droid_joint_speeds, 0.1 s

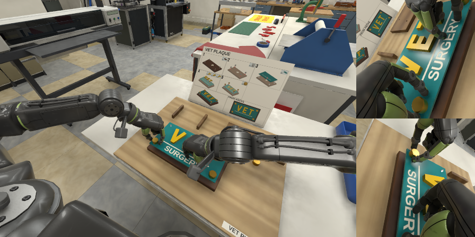R joints 92 17 -101 118 57 -54 53, 350 93 71, 1 0 -100, 48 87 0, 20, tips 15 23 124, 15 71 125, 6 44 75, -10 40 66, -21 39 60. L joints 65 83 -74 127 87 -49 -7, 376 254 74, 0 0 -100, -65 76 0, 6, tips 1 -31 124, 31 -60 126, 7 -44 70, -10 -42 63, -22 -41 56. Torso joints 407. Base. Camera 94 34 529, 65 29 -70, 40 -92 0

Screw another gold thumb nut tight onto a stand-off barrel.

[0.00, 0.00, 0.00, 0.00, 0.00, 0.00, 0.00, 0.82, 0.000, 0.000, 0.000, 0.000, 0.000, 0.000, 0.000, 0.000, 0.000, 0.000, 0.000, 0.000, 0.000, 0.000, 0.000, 0.00, 0.00, 0.00, 0.00, 0.00, 0.00, 0.00, 0.83, 0.054, 0.013, -0.002, -0.052, -0.011, 0.000, 0.000, 0.000, 0.000, 0.000, 0.000, 0.000, 0.000, 0.000, 0.000, 0.000, 0.000, 0.000, 0.00]
